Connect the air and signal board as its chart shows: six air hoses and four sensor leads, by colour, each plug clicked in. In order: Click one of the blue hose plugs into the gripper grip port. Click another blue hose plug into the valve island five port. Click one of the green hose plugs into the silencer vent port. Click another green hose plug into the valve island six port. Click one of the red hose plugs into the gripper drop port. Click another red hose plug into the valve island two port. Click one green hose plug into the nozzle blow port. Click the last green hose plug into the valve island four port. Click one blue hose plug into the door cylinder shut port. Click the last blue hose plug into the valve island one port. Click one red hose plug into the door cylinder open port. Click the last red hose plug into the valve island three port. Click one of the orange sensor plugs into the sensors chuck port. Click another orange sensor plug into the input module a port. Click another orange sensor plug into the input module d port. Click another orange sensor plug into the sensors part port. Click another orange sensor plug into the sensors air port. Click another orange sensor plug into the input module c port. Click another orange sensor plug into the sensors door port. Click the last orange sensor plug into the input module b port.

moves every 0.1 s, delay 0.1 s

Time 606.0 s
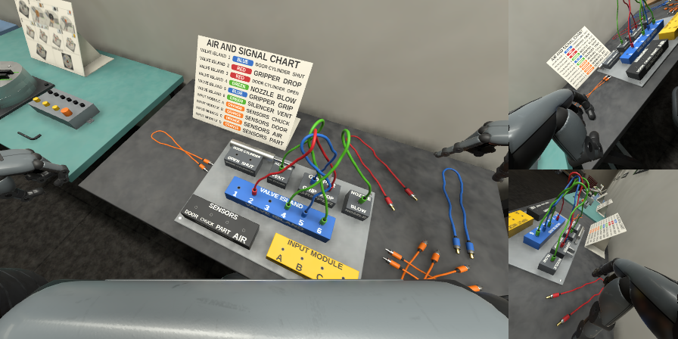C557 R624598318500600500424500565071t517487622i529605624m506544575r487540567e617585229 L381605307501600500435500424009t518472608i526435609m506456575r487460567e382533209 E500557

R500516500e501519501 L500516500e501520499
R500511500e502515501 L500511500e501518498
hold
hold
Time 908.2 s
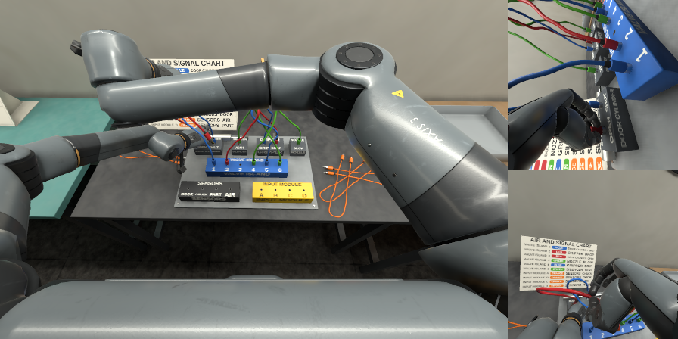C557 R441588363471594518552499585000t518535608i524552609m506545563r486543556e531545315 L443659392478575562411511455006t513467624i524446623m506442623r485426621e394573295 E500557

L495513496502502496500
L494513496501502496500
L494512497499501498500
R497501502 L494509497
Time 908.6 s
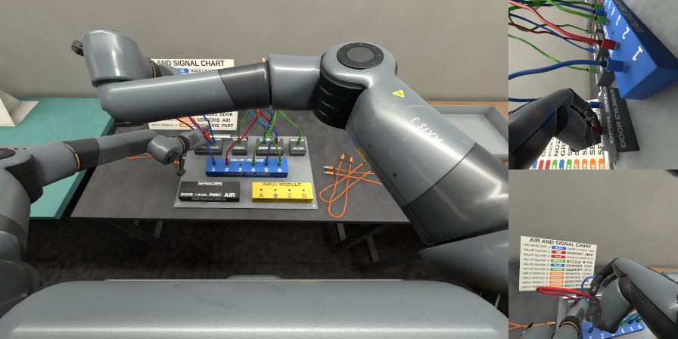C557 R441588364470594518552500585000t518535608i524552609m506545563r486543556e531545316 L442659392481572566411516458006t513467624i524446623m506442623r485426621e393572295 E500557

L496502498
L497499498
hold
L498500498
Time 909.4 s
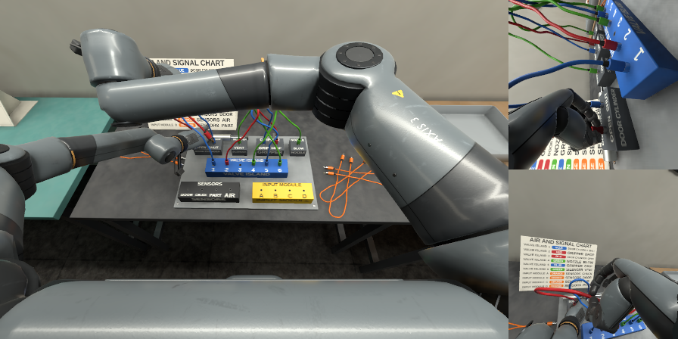C557 R441588363471594518552500585000t518535608i524552609m506545563r486543556e531545314 L442658391482574565411516458006t515466624i524445623m506442624r485426621e393569294 E500557

hold
hold
hold
hold
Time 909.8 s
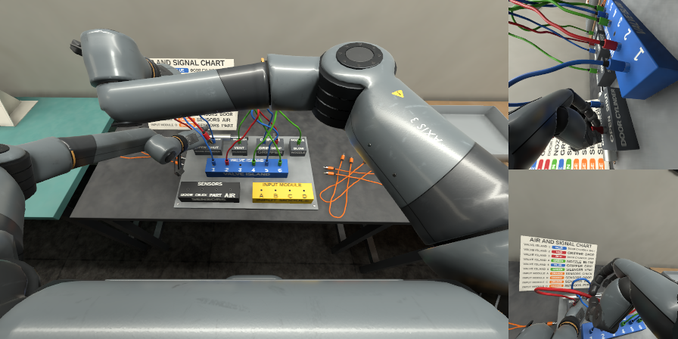C557 R441588363471594518552500585000t518535608i524552609m506545563r486543556e531545314 L442658391482574565411516458006t515466624i524445623m506442624r485426621e393569294 E500557

hold
hold
hold
hold
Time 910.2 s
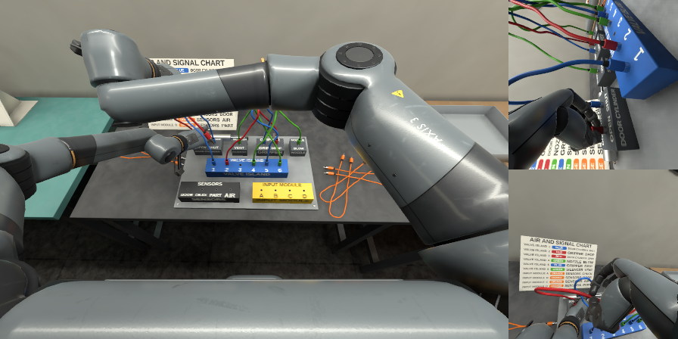C557 R441588363471594518552500585000t518535608i524552609m506545563r486543556e531545314 L442658391482574565411516458006t515466624i524445623m506442624r485426621e393569294 E500557

hold
hold
hold
hold
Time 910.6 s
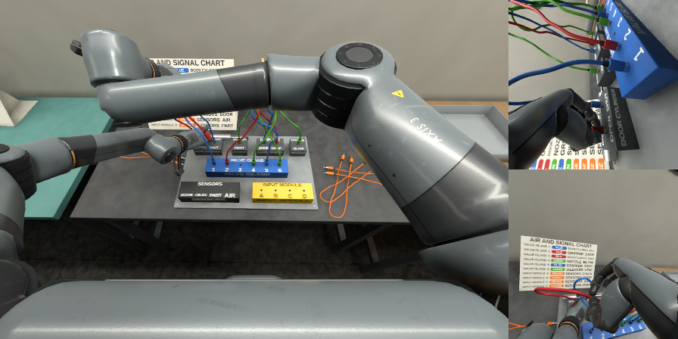C557 R441588363471594518552500585000t518535608i524552609m506545563r486543556e531545314 L442658391482574565411516458006t515466624i524445623m506442624r485426621e393569294 E500557

hold
hold
hold
hold
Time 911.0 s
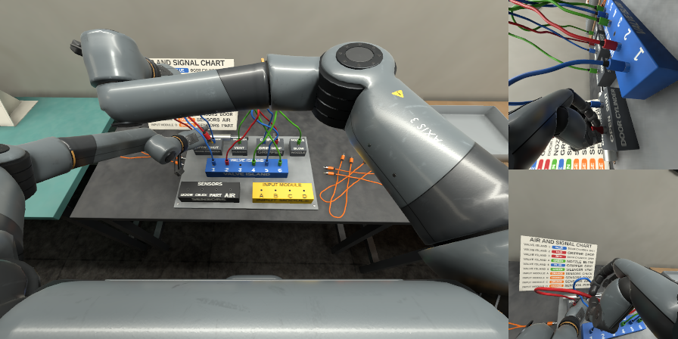C557 R441588363471594518552500585000t518535608i524552609m506545563r486543556e531545314 L442658391482574565411516458006t515466624i524445623m506442624r485426621e393569294 E500557

hold
hold
hold
hold
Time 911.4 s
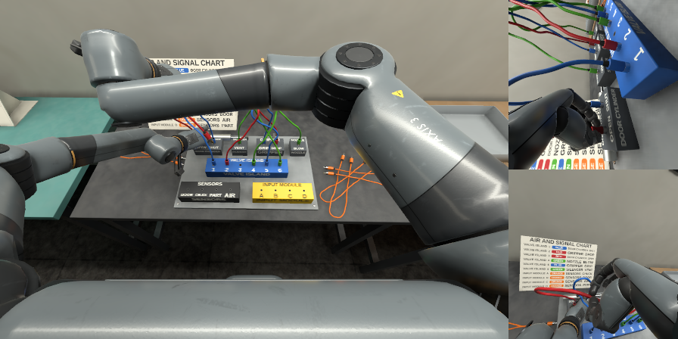C557 R441588363471594518552500585000t518535608i524552609m506545563r486543556e531545314 L442658391482574565411516458006t515466624i524445623m506442624r485426621e393569294 E500557

hold
L498500499t505483495i499508497m500512494r499494500
L499499500t502493498i500503499m500505498r500498500
Lt500501500i500499500m500499500r500501500
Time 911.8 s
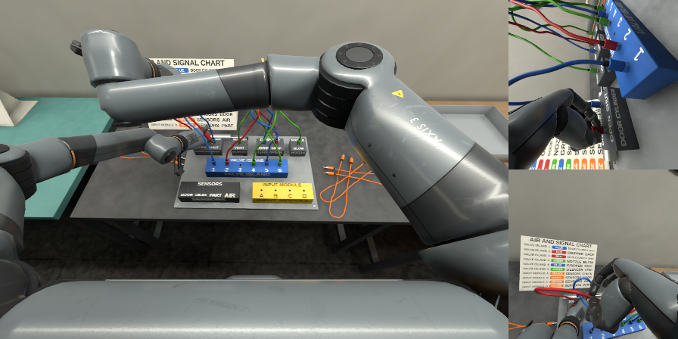C557 R441588363471594518552500585000t518535608i524552609m506545563r486543556e531545314 L442658391482574565411516458006t515466624i524445623m506442624r485425621e393569294 E500557

L499498499t500501500i500499500m500499500r500502500
L500496496t500502500i500498500m500498500r500499500
L502494492t500502500i500498500
R501499499 L505491487t500505500i500496500m500496500r500496500
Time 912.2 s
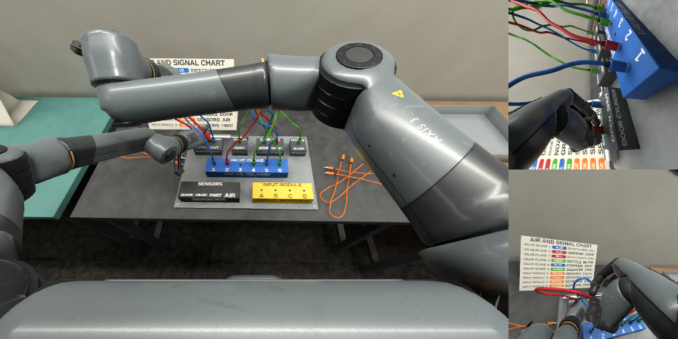C557 R441588363471594518552500585000t518535608i524552609m506545563r486543556e531545314 L443658390482574565411516457010t515468624i524443624m506439624r485424621e393570293 E500557

L505487484t501509500i501489501m500490500r499492500
L499483482500502500500t502507499m500492500r499494500
L494482481501504501500r500498500
R503502498500500501500 L492485484501506502500t501501499i500497500r500502500
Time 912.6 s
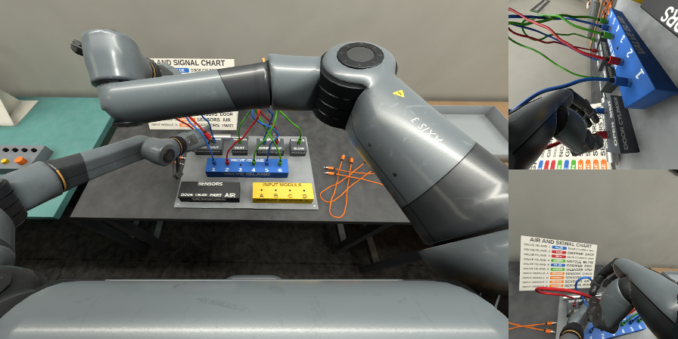C557 R441588363471594518552500585000t518535608i524552609m506545563r486543556e532545315 L443653384482574565410515458026t515475624i525434625m506431624r484417622e386576283 E500557

R506504495499500502500 L487493487499506502500r500504500
R508505493498500503500 L482493491499506502500i500499500r500505499
R508505492498501504500e512502504 L481494489498507503500r500505499
R509507491498501505500 L473493485498510504500r500505500
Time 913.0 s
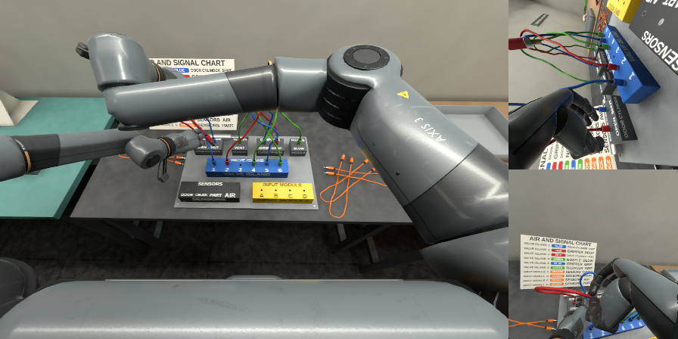C557 R443589361468593517552502585000t518535608i524552609m506545563r486543556e535546315 L438648378486573567407513467029t516476623i526431625m506430624r484420621e384556287 E500557

R512510490497500505500 L465492481499512505500r500504500
R519515487496501508500 L468491475499513505500r500504500
R525519486495502511500 L480491469498513504500r500504500
R529523487495502512500 L493490463499512502500r500505500
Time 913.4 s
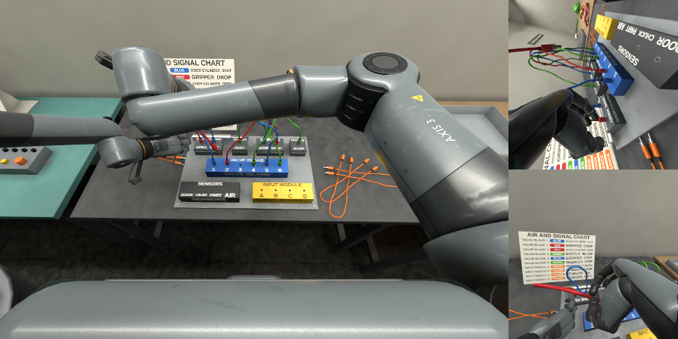C557 R448594356460590514553510584000t518535608i524552609m506545563r486543556e545550317 L427645369493573568402507483029t516476623i526431625m506430624r485426621e385540288 E500557

R529523490495501511500e542520497 L503488458499512501500
R526522494495501510500e539518494 L509488455499512501500r500502500
R523520497496501510500e535517492 L513488456499511500500
R519518498497501508500 L518488462499508500500
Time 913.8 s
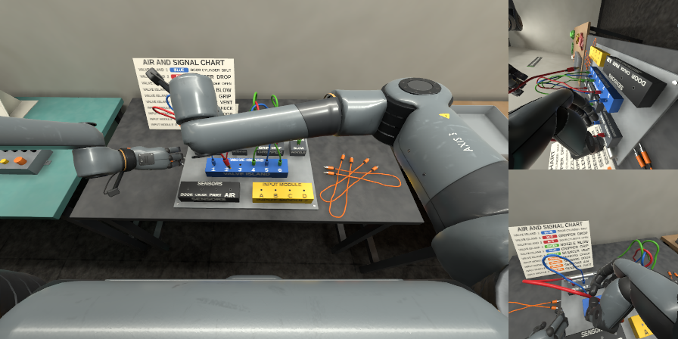C557 R459603352445583509552525582000t518535608i524552609m506545563r486543556e562559316 L427640352504573568400504501029t516476623i526431625m506430624r485430621e380531279 E500557

R516515499498501506500 L523488470500506500500
R513511500498501505500 L530488480500504500500
R510508501498500504500 L536488487e503493503
R505504501499500502500 L539487491
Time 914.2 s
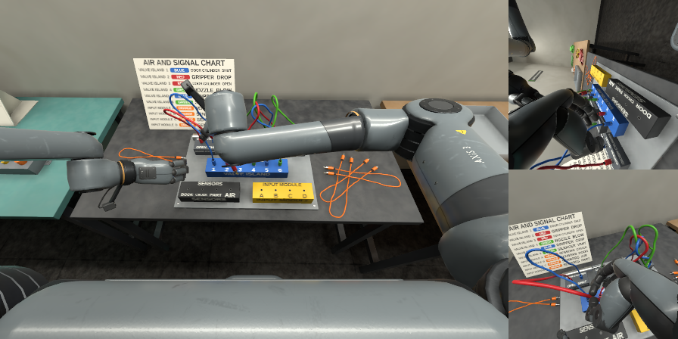C557 R467610351437577507550534580000t518535608i524552609m506545563r486543556e573565312 L437635338510573567401504510029t516476623i526431625m506430624r485430621e379527273 E500557

L539488492
L538488491
L538488491
L533490492
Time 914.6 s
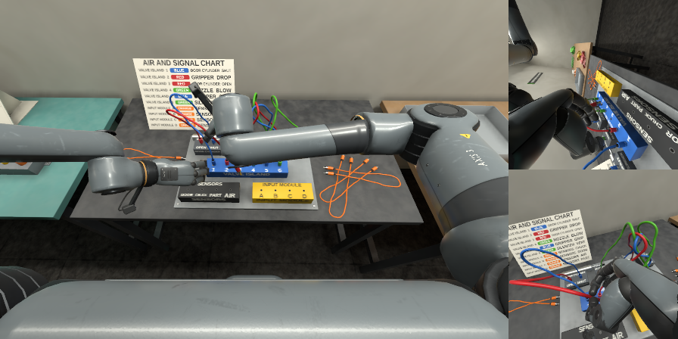C557 R468611351435576506549535579000t518535608i524552609m506545563r486543556e575566311 L454630334510574567401504510029t516476623i526431625m506430624r485430621e379527274 E500557

L528492493
L525492495
L523493495
L522493495
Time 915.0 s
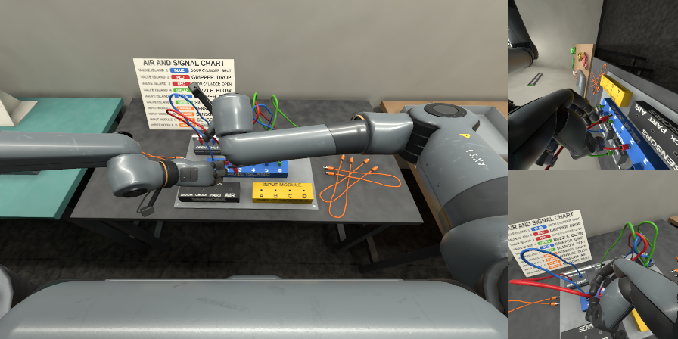C557 R468611351435576506549535579000t518535608i524552609m506545563r486543556e575566311 L467626331510574567401503510029t516476623i526431625m506430624r485430621e377536273 E500557

L515494497501500499500e496522495
Le498512496
hold
L500499501
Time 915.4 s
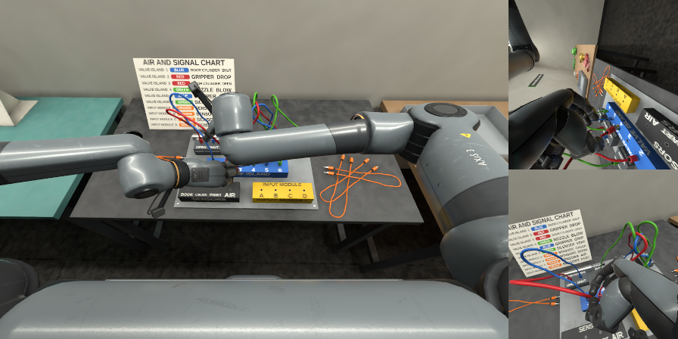C557 R468611351435576506549535579000t518535608i524552609m506545563r486543556e575566311 L473624330510574567401504511029t516476623i526431625m506430624r485430621e375545271 E500557

L500500500500500499500
hold
hold
hold
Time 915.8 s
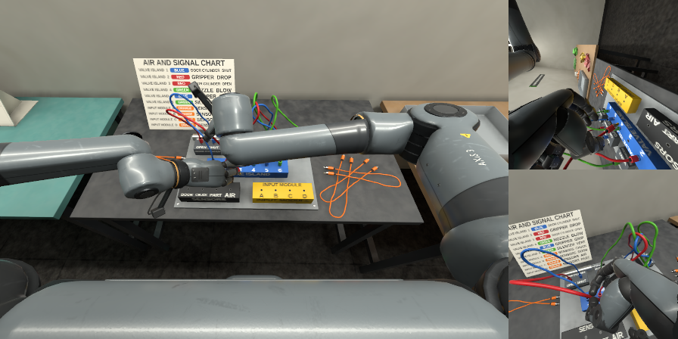C557 R468611351435576506549535579000t518535608i524552609m506545563r486543556e575566311 L473624330511574567401505511029t516476623i526431625m506430624r485430621e375546271 E500557

hold
hold
hold
hold
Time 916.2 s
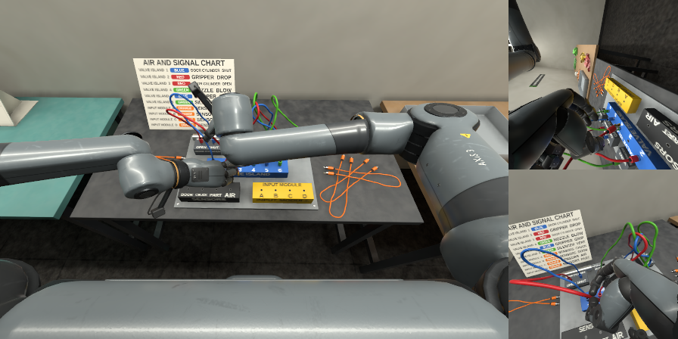C557 R468611351435576506549535579000t518535608i524552609m506545563r486543556e575566311 L473624330511574567401505511029t516476623i526431625m506430624r485430621e375546271 E500557

hold
hold
hold
hold
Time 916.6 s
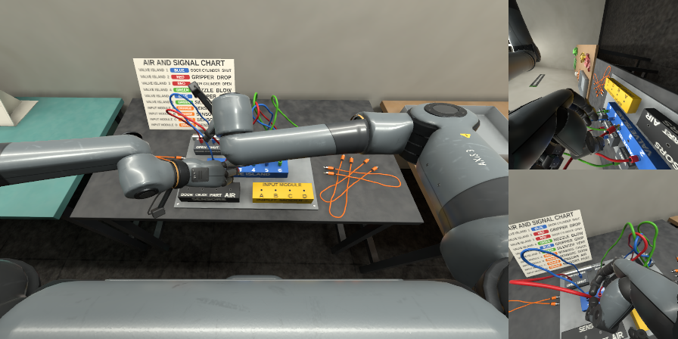C557 R468611351435576506549535579000t518535608i524552609m506545563r486543556e575566311 L473624330511574567401505511029t516476623i526431625m506430624r485430621e375546271 E500557

hold
hold
hold
hold
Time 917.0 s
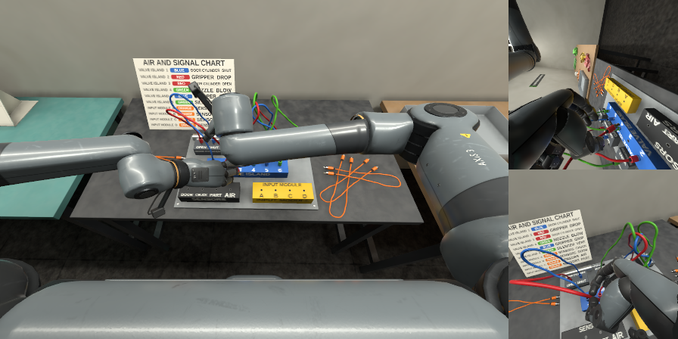C557 R468611351435576506549535579000t518535608i524552609m506545563r486543556e575566311 L473624330511574567401505511029t516476623i526431625m506430624r485430621e375546271 E500557

hold
hold
hold
hold
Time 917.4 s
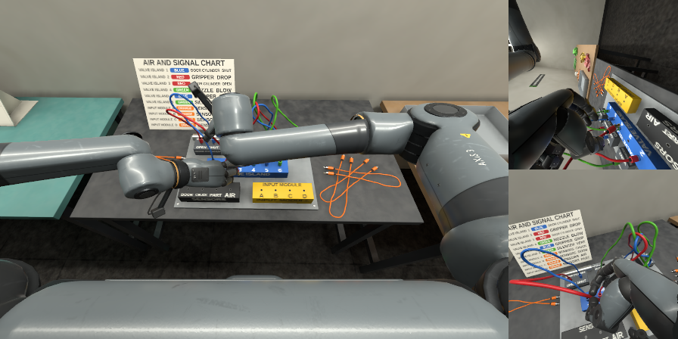C557 R468611351435576506549535579000t518535608i524552609m506545563r486543556e575566311 L473624330511574567401505511029t516476623i526431625m506430624r485430621e375546271 E500557

hold
hold
hold
hold
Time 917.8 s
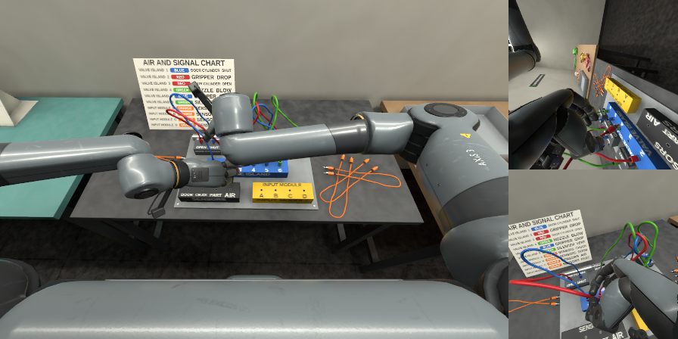C557 R468611351435576506549535579000t518535608i524552609m506545563r486543556e575566311 L473624330511574567401505511029t516476623i526431625m506430624r485430621e375546271 E500557

hold
hold
hold
L502500499498501499500m500499500r500501500
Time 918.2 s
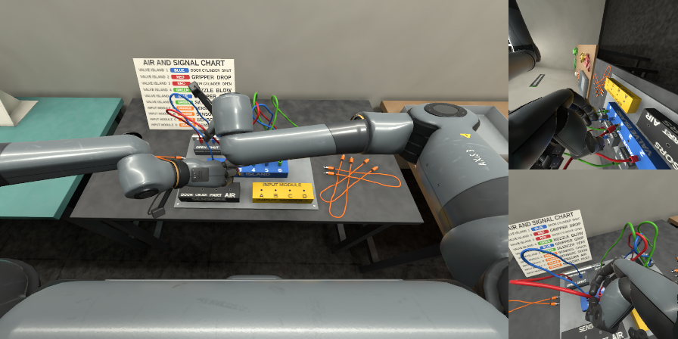C557 R468611351435576506549535579000t518535608i524552609m506545563r486543556e575566311 L473624330511574567401505511029t516476623i526431625m506430624r485430621e375546271 E500557

L502501499496501498500t501496500i500503500m500501500
L502500502495500498500t500499500i500501500
L504501503495500497500t501495499i500503499e512476520
L501501502495500498500t500501500i500499500e518467524
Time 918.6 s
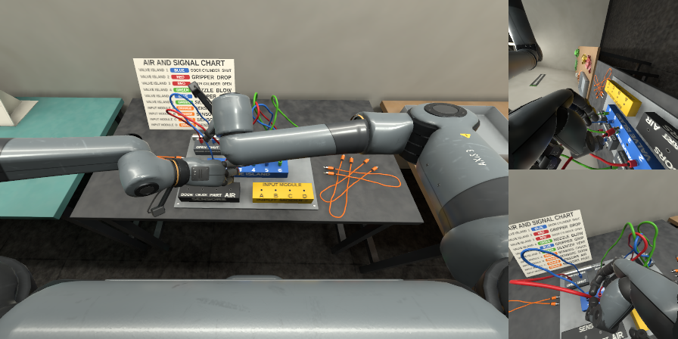C557 R468611351435576506549535579000t518535608i524552609m506545563r486543556e575566311 L474624330513577563401508511026t517474623i525432625m506431624r485431621e377541275 E500557

L497501502495500499500
L497501502495500499500
L499500502495500498500
L500502504492499496500
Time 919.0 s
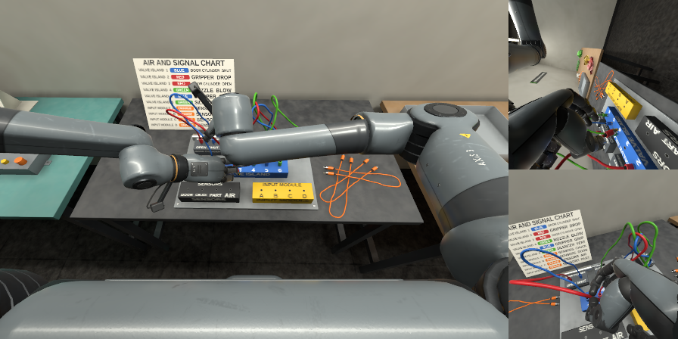C557 R468611351435576506549535579000t518535608i524552609m506545563r486543556e575566311 L474624331516580557401512510026t517475623i525432625m506431624r485431621e384527284 E500557

L501505507489499495500
L504508511489500495500
L508511513492500496500e535490529
L509513515496500498500e531499526
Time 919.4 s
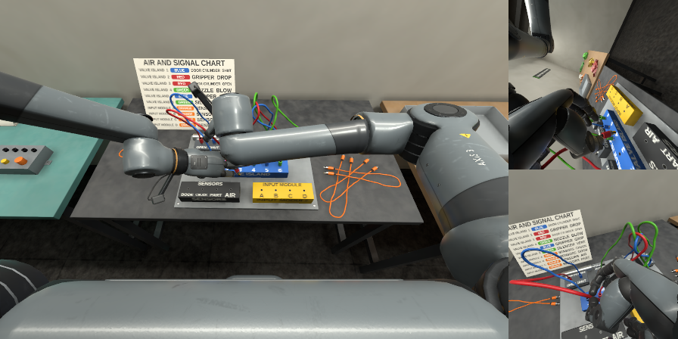C557 R468611351435576506549535579000t518535608i524552609m506545563r486543556e575566311 L475626333522586546402521507027t517475623i525432625m506431624r485431621e396518294 E500557

L510515516e520508520
L509513513e512512514
L506510510500500500500
L504506506
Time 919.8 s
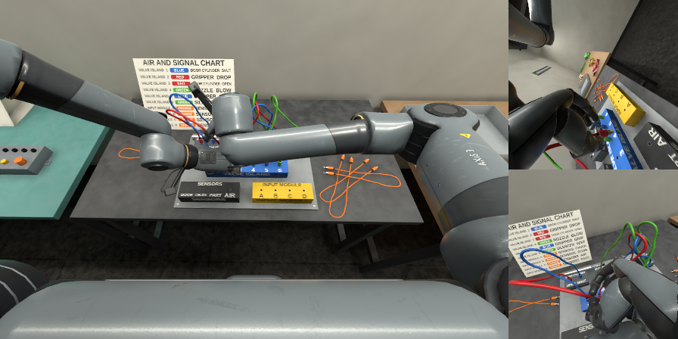C557 R468611351435576506549535579000t518535608i524552609m506545563r486543556e575566311 L479632340523587543403522506027t517475623i525432625m506431624r485431621e406520303 E500557

hold
hold
hold
hold
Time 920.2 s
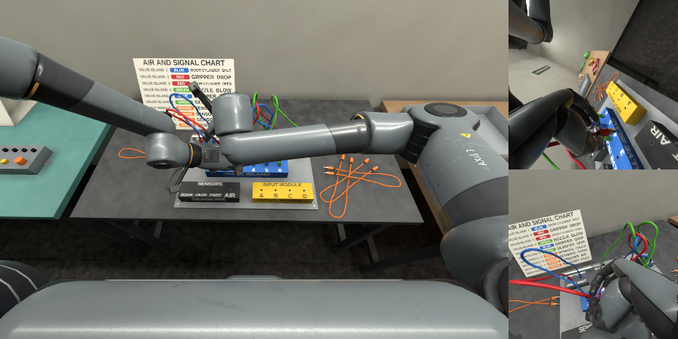C557 R468611351435576506549535579000t518535608i524552609m506545563r486543556e575566311 L480634341523588542403523507027t517475623i525432625m506431624r485431621e408521305 E500557

hold
hold
hold
hold
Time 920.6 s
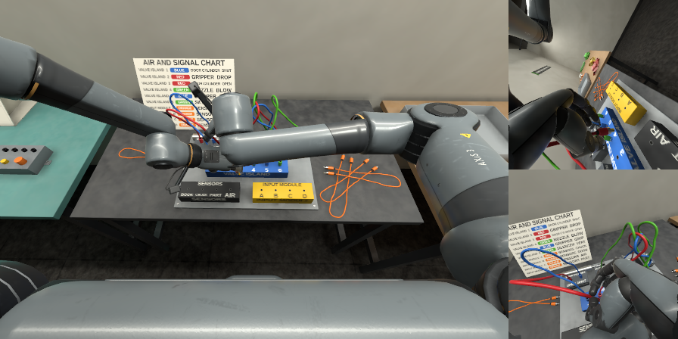C557 R468611351435576506549535579000t518535608i524552609m506545563r486543556e575566311 L480634341523587543403523507027t517475623i525432625m506431624r485431621e408522305 E500557

hold
hold
hold
hold
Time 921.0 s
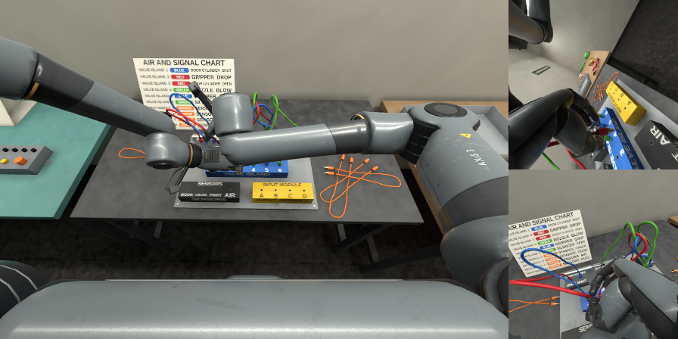C557 R468611351435576506549535579000t518535608i524552609m506545563r486543556e575566311 L480634341523587543403523507027t517475623i525432625m506431624r485431621e408522305 E500557

hold
hold
hold
hold
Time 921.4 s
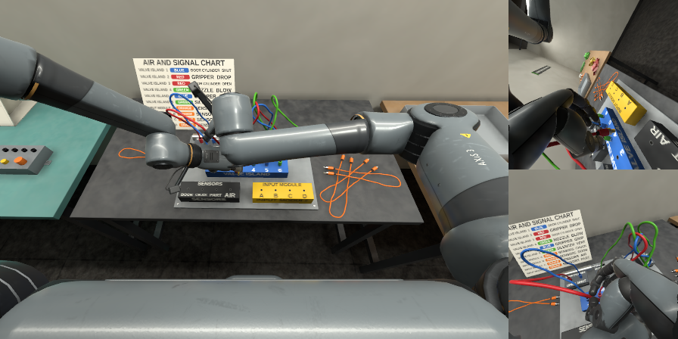C557 R468611351435576506549535579000t518535608i524552609m506545563r486543556e575566311 L480634341523587543403523507027t517475623i525432625m506431624r485431621e408522305 E500557

hold
hold
L502504503r500502500
L504508506500500499500t501493499i500504499m500501500
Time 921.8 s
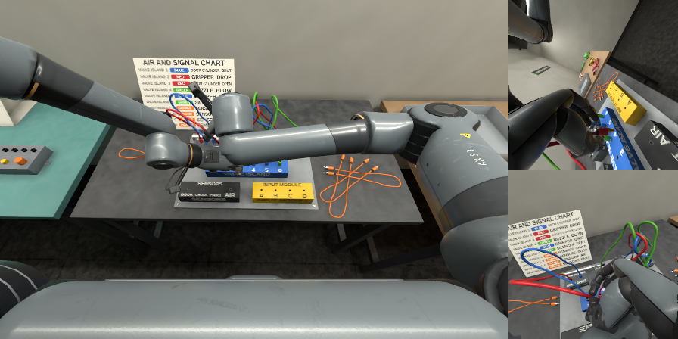C557 R468611351435576506549535579000t518535608i524552609m506545563r486543556e575566311 L480634341523587543403523507027t517475623i525432625m506431624r485431621e408522305 E500557

L505510507t500499500i500502500
L504509507t501493499i500504499m500502500
L503508505t501485496i499509498m500505499
L502506503500500499500t500499500i500501500m500501500
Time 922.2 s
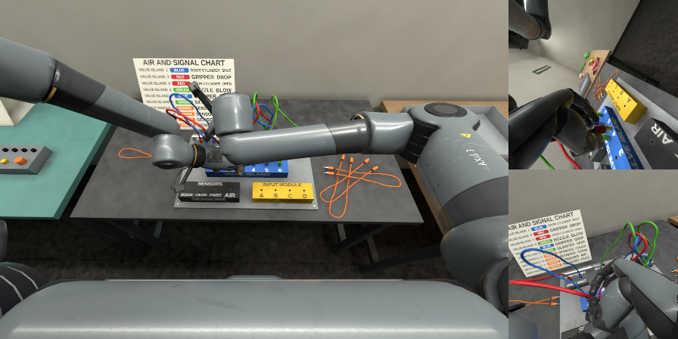C557 R468611351435576506549535579000t518535608i524552609m506545563r486543556e575566311 L482638344524587542403523507022t517472623i525434624m506432624r486433621e410525307 E500557

L501503501t499506501i500497501
Lt499510503i500494502m500498501
Li500497501
Lt500502500
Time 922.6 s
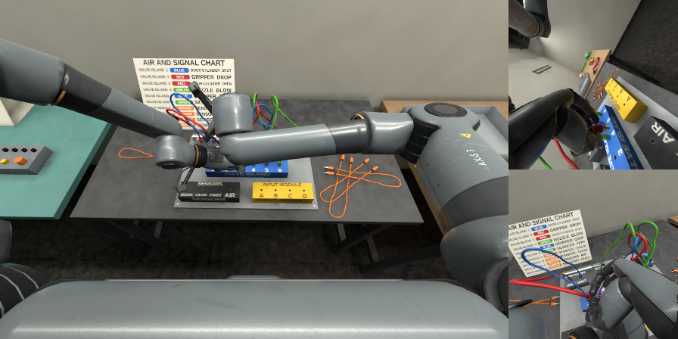C557 R468611351435576506549535580000t518535608i524552609m506545563r486543556e575566311 L483640345525587542403524507021t517472623i525434625m506434624r486433621e411527308 E500557

hold
hold
hold
hold
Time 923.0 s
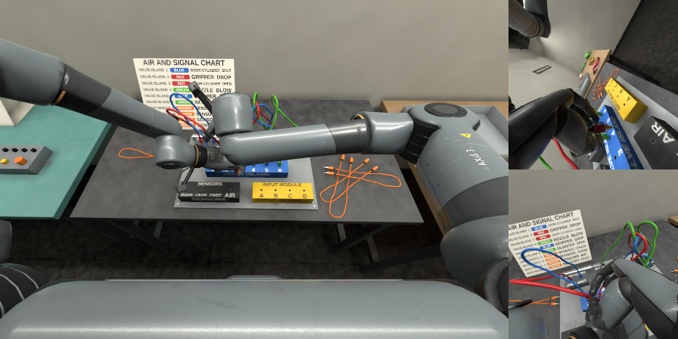C557 R468611351435576506549535579000t518535608i524552609m506545563r486543556e575566311 L483640345525587542403524507024t517473623i525433625m506433625r486433621e411527308 E500557

hold
hold
hold
hold
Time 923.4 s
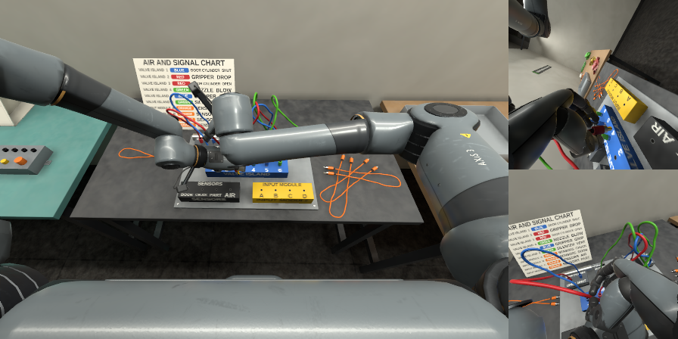C557 R468611351435576506549535579000t518535608i524552609m506545563r486543556e575566311 L483640345525587542403524507024t517474623i525433625m506433625r486433621e411527308 E500557

hold
hold
hold
hold
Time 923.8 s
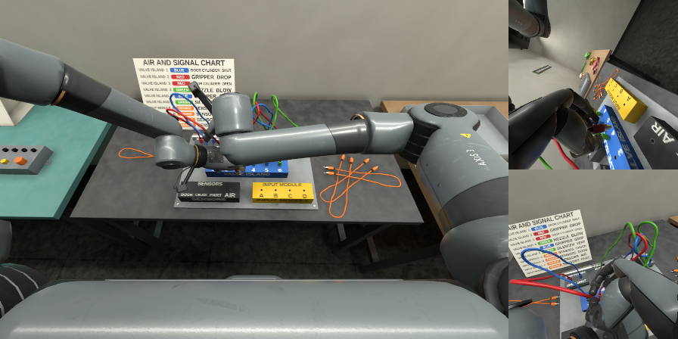C557 R468611351435576506549535579000t518535608i524552609m506545563r486543556e575566311 L483639345525587542403524507024t517474623i525433625m506433625r486433621e411527308 E500557

hold
hold
hold
hold
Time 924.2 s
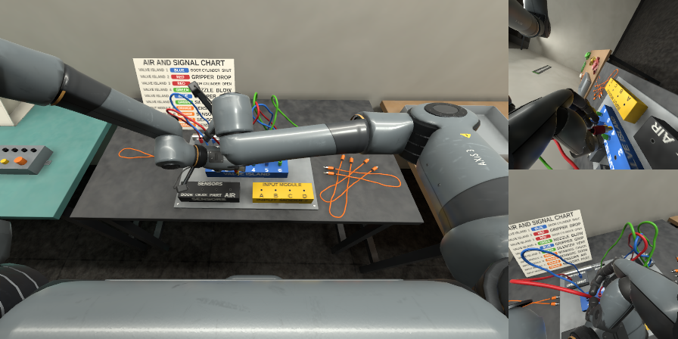C557 R468611351435576506549535579000t518535608i524552609m506545563r486543556e575566311 L483639345525587542403524507024t517474623i525433625m506433625r486433621e411527308 E500557

hold
hold
hold
hold
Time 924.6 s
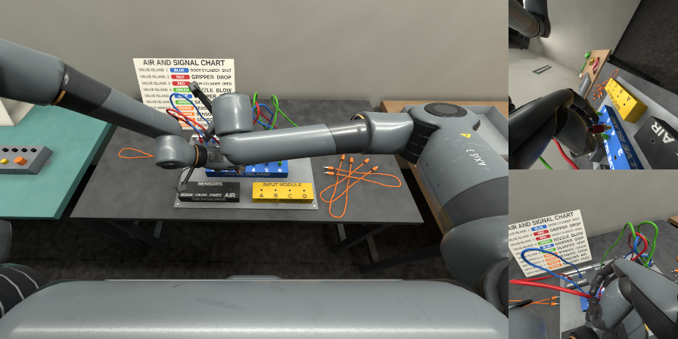C557 R468611351435576506549535579000t518535608i524552609m506545563r486543556e575566311 L483639345525587542403524507024t517474623i525433625m506433625r486433621e411527308 E500557

hold
hold
hold
hold
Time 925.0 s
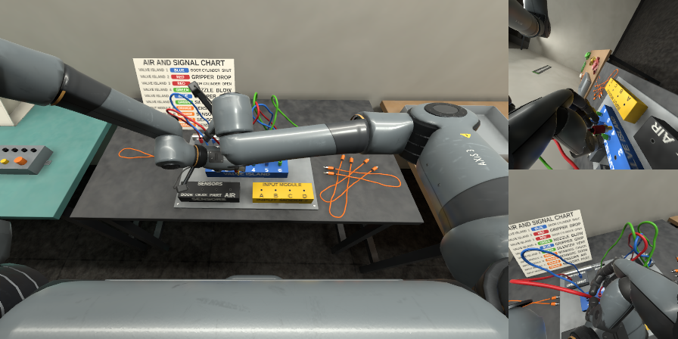C557 R468611351435576506549535579000t518535608i524552609m506545563r486543556e575566311 L483639345525587542403524507024t517474623i525433625m506433625r486433621e411527308 E500557

hold
hold
hold
hold
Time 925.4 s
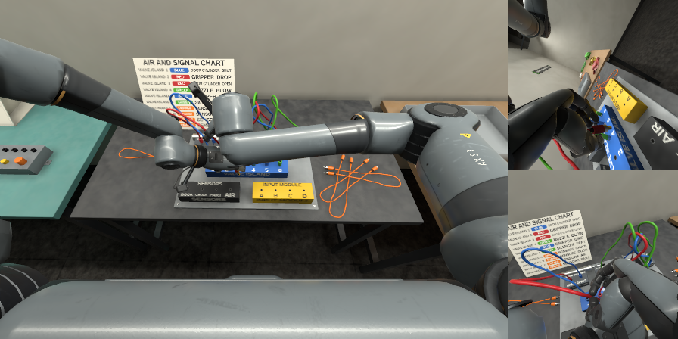C557 R468611351435576506549535579000t518535608i524552609m506545563r486543556e575566311 L483639345525587542403524507024t517474623i525433625m506433625r486433621e411527308 E500557

hold
Li500502500m500501500r500501500
Lt500496501i499506500m500505500r500505500
hold
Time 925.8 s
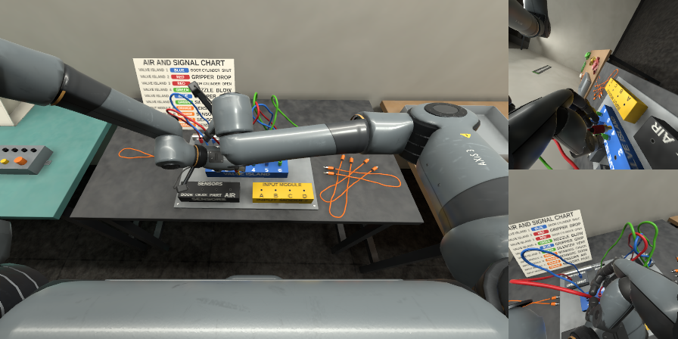C557 R468611351435576506549535579000t518535608i524552609m506545563r486543556e575566311 L483639345525587542403524507023t517474623i525433625m506433625r486433621e411527308 E500557

Li499507500m500505500r500505500
Lt500494500i499507500m500505500r500505500
Lt500494500i499507500m500505500r500505500
Lt500499499i500502499m500505500r500505500
